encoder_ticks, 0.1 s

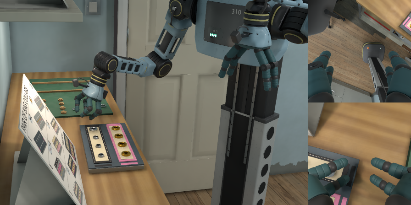R joints -4 24 3 111 17 -82 111, 471 -350 909, 41 -10 -91, -27 -96 -1, 38, tips 19 -27 112, 19 27 111, -19 27 111, -19 -27 112. L joints 126 65 -110 109 109 -98 133, 431 290 1209, 0 0 -100, 0 -100 0, 112, tips 19 66 131, 19 -66 131, -19 -66 131, -19 66 131. Torso joints 816. Base. Camera 1326 814 1494, -68 -65 -34, -70 71 5
1998,2320,2078,3308,2237,1114,3315,38,19,-27,112,19,27,111,-19,27,111,-19,-27,112,3485,2785,798,3285,3283,935,3557,112,19,66,131,19,-66,131,-19,-66,131,-19,66,131,816,0,0,2048

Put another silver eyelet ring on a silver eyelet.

1933,2333,2204,3306,2251,1126,3342,38,19,-27,112,19,28,111,-19,27,111,-19,-27,112,3485,2784,798,3284,3282,936,3557,112,19,66,131,19,-66,131,-19,-66,131,-19,66,131,816,0,0,2048
